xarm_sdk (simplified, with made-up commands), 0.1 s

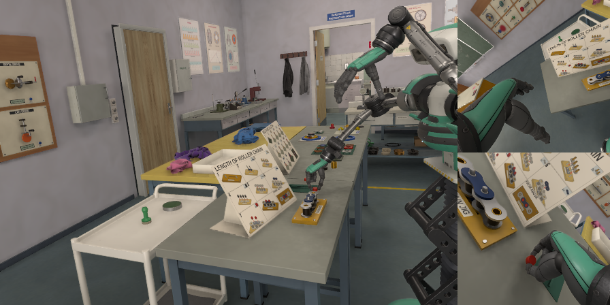R 491 -248 37, 0 0 -100, 99 15 0, 8, tips 15 31 124, 15 64 125, 7 44 69, -10 40 61, -21 40 55. L 387 279 487, 0 0 -100, -100 0 0, 96, tips 15 12 123, 21 -106 124, 4 -106 125, -13 -107 122, -28 -104 102. Base. Camera 582 1341 584, 18 -96 -22, -98 -17 -9
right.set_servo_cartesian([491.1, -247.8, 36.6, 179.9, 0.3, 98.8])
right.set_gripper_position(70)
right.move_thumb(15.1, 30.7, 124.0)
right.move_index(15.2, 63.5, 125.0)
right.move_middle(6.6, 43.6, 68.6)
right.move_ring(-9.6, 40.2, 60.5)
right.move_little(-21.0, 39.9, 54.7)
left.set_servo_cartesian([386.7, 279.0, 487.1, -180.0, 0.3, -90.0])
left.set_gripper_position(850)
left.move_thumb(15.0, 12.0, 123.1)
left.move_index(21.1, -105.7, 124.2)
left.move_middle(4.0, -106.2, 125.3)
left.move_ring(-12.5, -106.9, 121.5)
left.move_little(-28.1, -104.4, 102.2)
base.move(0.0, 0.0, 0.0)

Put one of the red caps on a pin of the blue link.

right.set_servo_cartesian([493.0, -235.6, 79.5, 179.9, 0.3, 98.2])
right.set_gripper_position(0)
right.move_thumb(16.0, 41.1, 121.2)
right.move_index(16.4, 53.6, 122.0)
right.move_middle(6.6, 43.6, 66.1)
right.move_ring(-9.7, 40.2, 58.9)
right.move_little(-21.0, 40.4, 53.1)
left.set_servo_cartesian([386.5, 279.2, 487.1, -180.0, 0.3, -90.0])
base.move(-0.1, 0.0, 0.0)
